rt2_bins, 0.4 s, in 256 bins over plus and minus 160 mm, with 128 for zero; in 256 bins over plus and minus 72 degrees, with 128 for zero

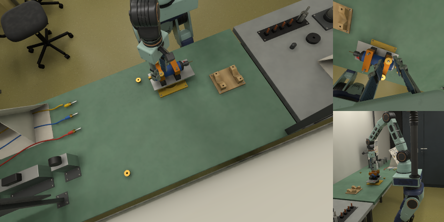R 409 -148 153, 0 0 -100, 57 -82 0, 36. Base. Camera 832 -214 789, -37 4 -93, 36 93 -11

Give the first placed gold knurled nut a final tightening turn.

0 124 129 140 128 128 207 188 128 128 128
